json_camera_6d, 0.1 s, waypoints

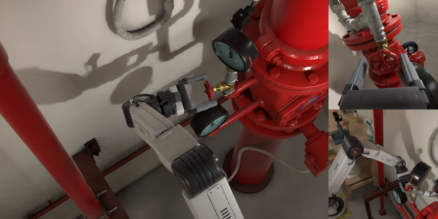R 108 -47 1365, 95 -30 8, 31 93 -20, 62. Camera 2429, -3 -38 -92
{"arm": {"position": [0.108, -0.047, 1.365], "rotation": [0.021, -0.212, -0.977, 0.308, 0.931, -0.196], "gripper": 0.062}}

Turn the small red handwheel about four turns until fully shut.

{"arm": {"position": [0.103, -0.046, 1.364], "rotation": [0.025, -0.203, -0.979, 0.310, 0.933, -0.185], "gripper": 0.061}}
